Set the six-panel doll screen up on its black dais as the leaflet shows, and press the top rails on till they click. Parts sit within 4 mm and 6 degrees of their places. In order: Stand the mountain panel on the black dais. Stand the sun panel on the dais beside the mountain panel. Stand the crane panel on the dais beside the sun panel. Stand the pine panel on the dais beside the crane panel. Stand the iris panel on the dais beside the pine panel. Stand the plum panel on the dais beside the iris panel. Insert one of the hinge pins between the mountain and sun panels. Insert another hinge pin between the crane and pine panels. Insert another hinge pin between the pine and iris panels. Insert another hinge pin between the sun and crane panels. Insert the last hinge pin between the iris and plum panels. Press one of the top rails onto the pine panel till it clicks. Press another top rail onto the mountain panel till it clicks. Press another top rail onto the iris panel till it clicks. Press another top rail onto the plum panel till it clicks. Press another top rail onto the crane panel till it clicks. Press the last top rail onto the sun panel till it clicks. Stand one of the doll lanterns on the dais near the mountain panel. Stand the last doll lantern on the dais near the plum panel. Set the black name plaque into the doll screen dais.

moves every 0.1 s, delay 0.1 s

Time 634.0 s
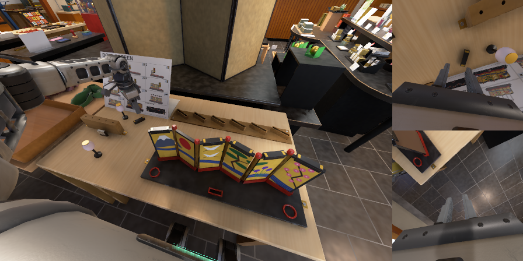C547 R628565286500600500565500576025e629519215 L426607379500600500434500576037e407537311 E516548

L487531510
L495523504
L500513500
L500506500
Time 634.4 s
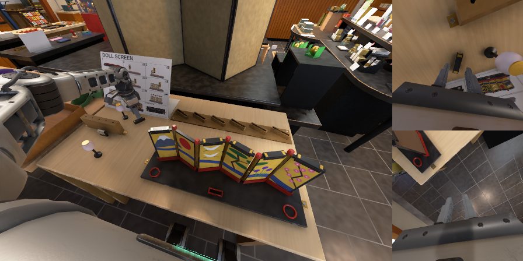C548 R628565286500600500565500576025e629519215 L422618381500600500434500576037e412542313 E516548

hold
hold
hold
L500507500
L501514501
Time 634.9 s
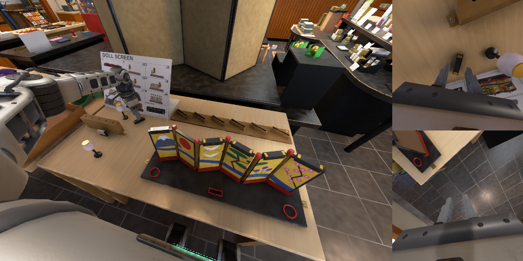C548 R628565286500600500565500576025e629519215 L422618381500600500434500576037e412543313 E516548

L501516501
L500513501
L500512500
L500511500
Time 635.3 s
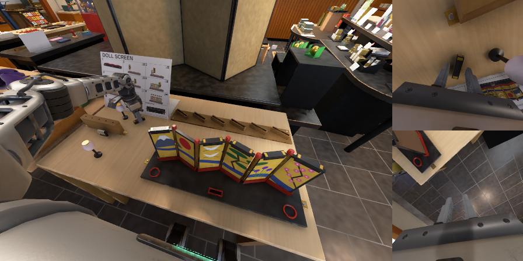C548 R628565286500600500565500576025e629519215 L423624382500600500435500576037e415546314 E516548

L500507500
hold
hold
L500499500500500500463
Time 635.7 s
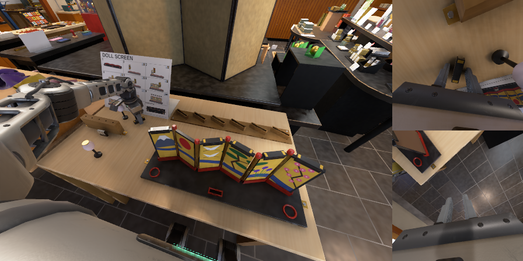C548 R628565286500600500565500576025e629519215 L423627382500600500435500576037e416547314 E516548

hold
L500500500
hold
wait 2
L500489500500501500500
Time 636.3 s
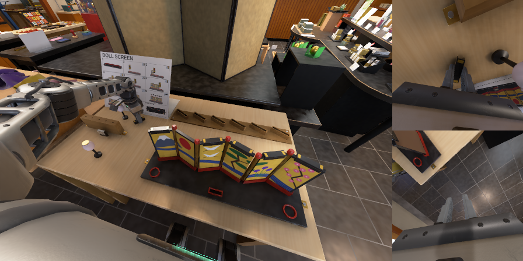C548 R628565286500600500565500576025e629519215 L423627382500600500435500576016e416547314 E516548

L500475500500503500500
L502462495500508500500
L505455489500513500500
L510455480499515500500
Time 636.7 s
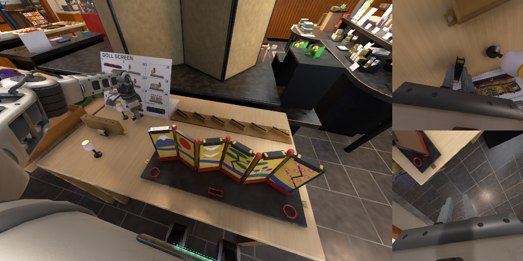C548 R628565286500600500565500576025e629519215 L423615380500600501441499581016e408539311 E516548

L515459472499516499500
L518465466500517499500
L519470463500518500500
L519476465499516500500
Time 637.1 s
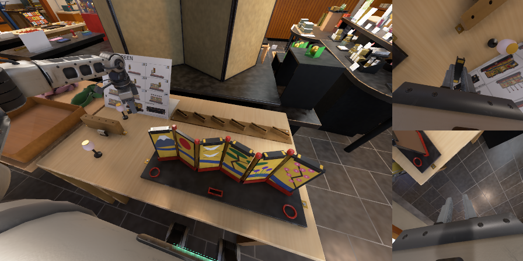C548 R628565286500600499565500576025e629519215 L429599370500600501460499592016e399533305 E516548

L518481469499515500500
L520481468499516500500
L522478464499517500500e491492489
L524477463499518499500e493490491
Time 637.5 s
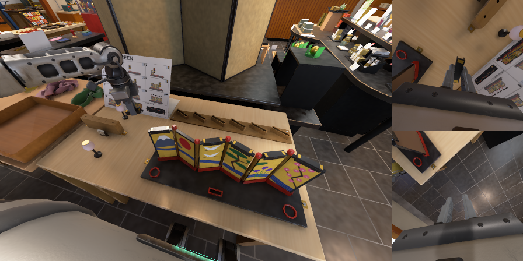C548 R628565286500600499565500576025e629519215 L437590355500600501483499599016e392530298 E516548

L526477464499518499500
L528477466499518500500
L530476467499519500500
L533475468499519500500
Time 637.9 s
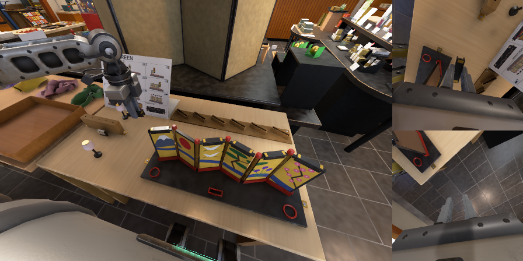C548 R628565286500600499565500576025e629519215 L450578338500600500514500599016e391526296 E516548

L535475470500518500500
L538474474500518500500
L539475477499517500500
L538478481499515499500
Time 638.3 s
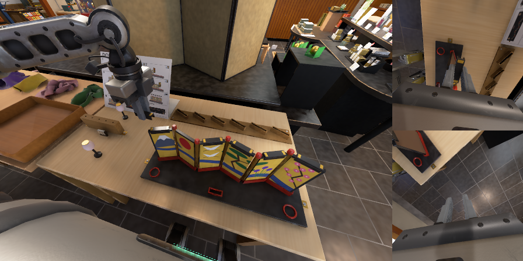C548 R628565286500600500565500576025e629519215 L463568327500600501538500593016e396522301 E516548

L535480485500513499500
L533483489500511500500e529484517
L533488491500510500500
L533498491500506499500
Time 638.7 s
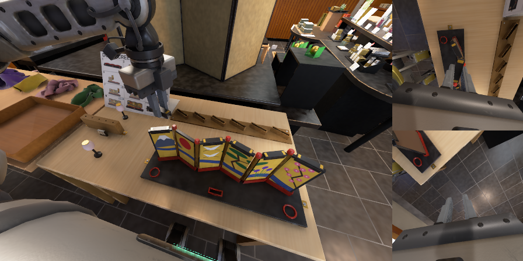C548 R628565286500600500565500576025e629519215 L481559319500600500557500582016e412515312 E516548

L531510492500503499500
L522526495
L511536498
L503533499
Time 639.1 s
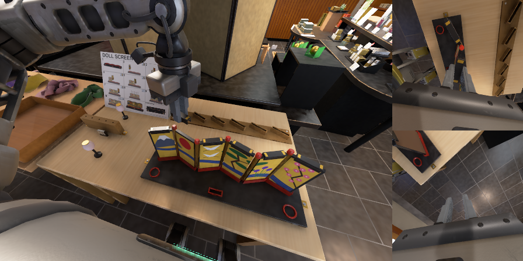C548 R628565286500600500565500576025e629519215 L491564316500600500561500579016e419516316 E516548

L501524499
L500513500
L500506500
hold
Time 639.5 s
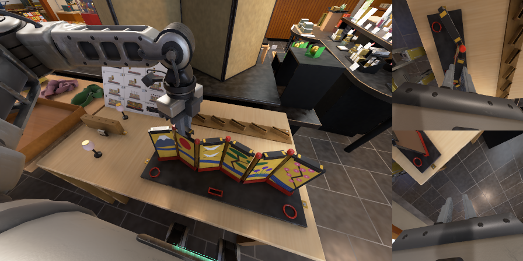C548 R628565286500600500565500576025e629519215 L492575316501600500561500579016e420521317 E516548

hold
hold
L500504500
L500508500500500501500
L500509499
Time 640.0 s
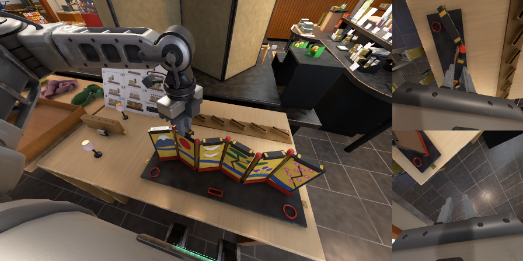C548 R628565286500600500565500576025e629519215 L492576316501600500561500579016e420521317 E516548

L501508499
L501508500
L500510500
L500512500
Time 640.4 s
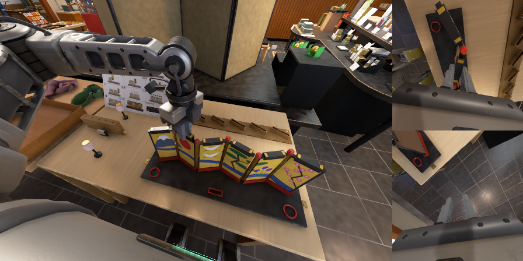C548 R628565286500600500565500576025e629519215 L493580316500600500561500579016e421524318 E516548

L500512500
L499512500
hold
L499511499
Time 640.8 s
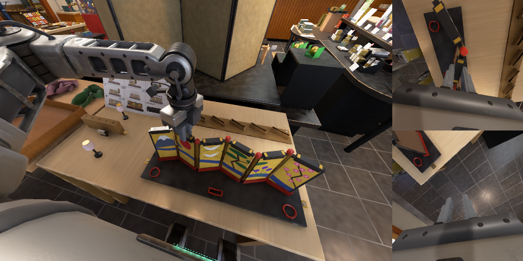C547 R628565286500600500565500576025e629519215 L493581316500600501561499579016e420524318 E516548

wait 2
L499506500
L500501500500500500515e501497500
L500500500e501497500
Le501498500
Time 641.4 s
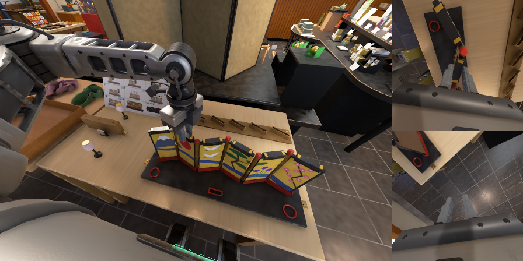C548 R628565286500600500565500576025e629520215 L493582316500600501561499579031e420524318 E516548

L500499500
L500497501
L500487501
L498477500500500500503
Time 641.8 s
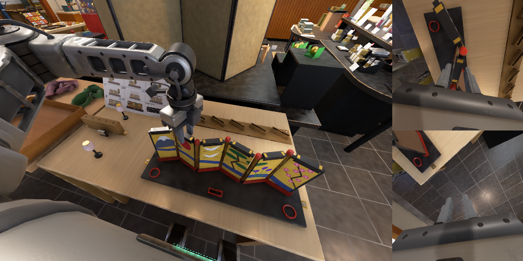C548 R628566286500600500565500576025e629520215 L493580316500600501561499579031e420523317 E516548

L488475501500502500500
L477479503500504500504
L462489504500505500500
L451498505500506500504
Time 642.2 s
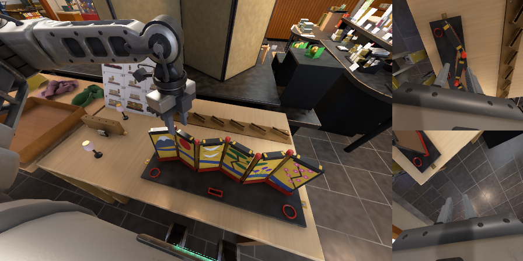C548 R628566286500600500565500576025e629520215 L483571317500600501565499576038e411521312 E516548

L446505506499507501500
L446507506499508501505
L447508506500508500500
L447507506500508500504
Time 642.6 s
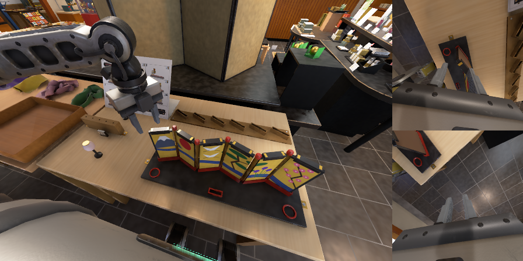C548 R628566286500600500565500576025e629520215 L462573319500600500572500570047e395524301 E516548

L446507505500508501500
L446508506500508501504
L446508506500508501500
L447507506500508501504
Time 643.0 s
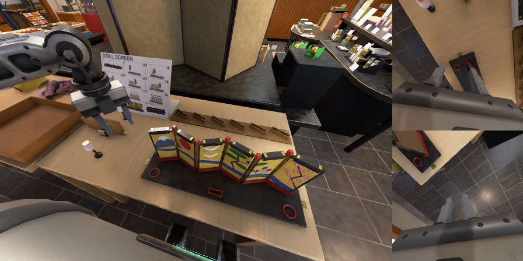C548 R628566286500600500565500576025e629520215 L436577322500600500580500560055e379530278 E516548

L447507506500507500500e488508465
L446508506500507500503e491508468
L447510506500506501500e494506472
L448512506500504501500e495504477
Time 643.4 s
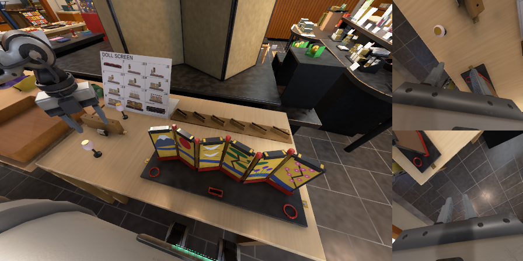C548 R628564286500600500565500576025e629519215 L415578324500600500585500552062e376531266 E516548

Re501501500 L451519505e497504481
L456526505500501500500
L470529504
L483530501
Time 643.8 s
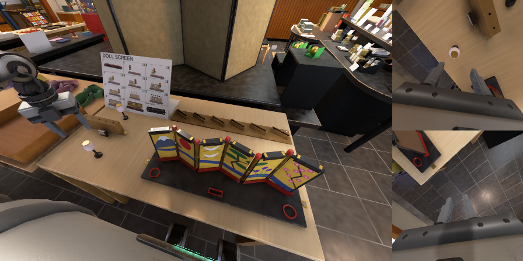C548 R628565286500600500565500576025e629521215 L394590327501600499587500550062e374533257 E516548

L493524501
L498518501
L501511500
L501505500
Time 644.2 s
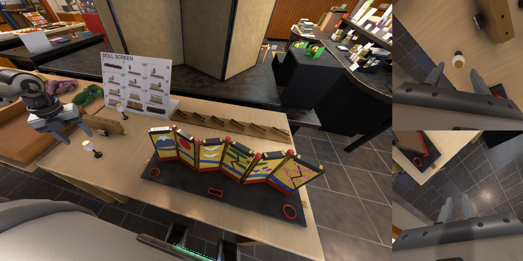C548 R628565286500600500565500576025e629521215 L392598327500600500587500550062e374533258 E516548

hold
hold
L502508500
L503516501
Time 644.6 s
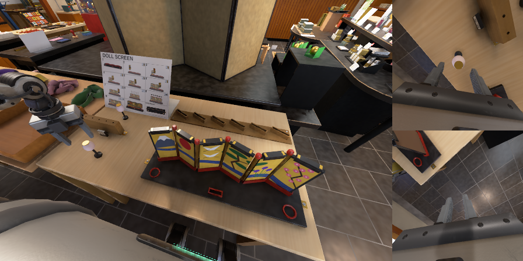C548 R628565286500600500565500576025e629520215 L393600327500600500587500550062e374533258 E516548

L502519501501500501500
L501517501
L500515500500501500500
L500515500
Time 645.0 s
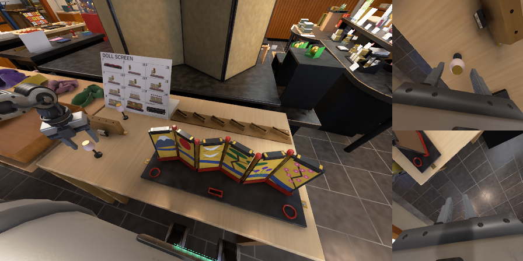C548 R628565286500600500565500576025e629520215 L393608327499600500587500549062e375532260 E516548

L500514500
L499513500
L500507500
L500502500
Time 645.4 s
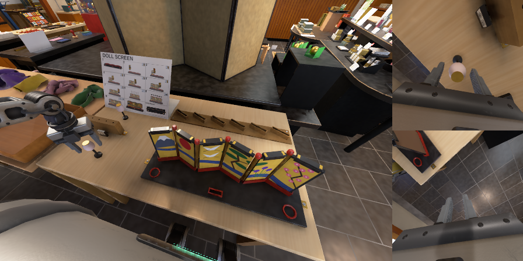C548 R628565286500600500565500576025e629521215 L393613327500600500587500549062e375532262 E516548

hold
L500500500500500500472
hold
hold
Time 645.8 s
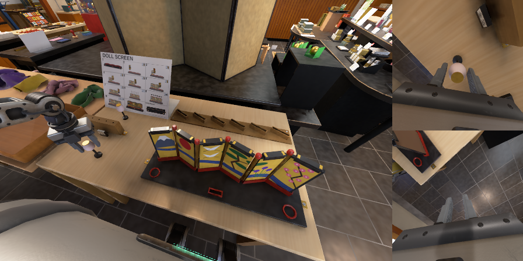C548 R628565286500600500565500576025e629520215 L393613327500600500587500549037e375532262 E516548

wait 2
L500501500500500500497
L500501500500500500497
L500501500500500500497
hold
L500499500
L502490499
L506481498500501500500
L519478494500503500500e499502493
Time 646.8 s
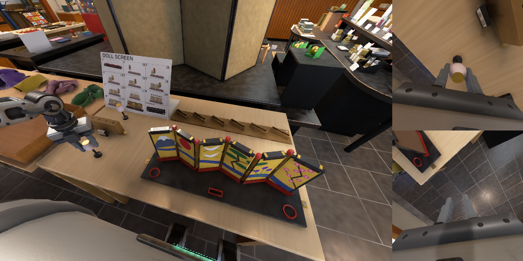C548 R628565286500600500565500576025e629520215 L394610327500600500587500549037e375532261 E516548

L534480489500504500500e500504496
L545483486500506500500
L549485485500507500500
L551486484500507500500
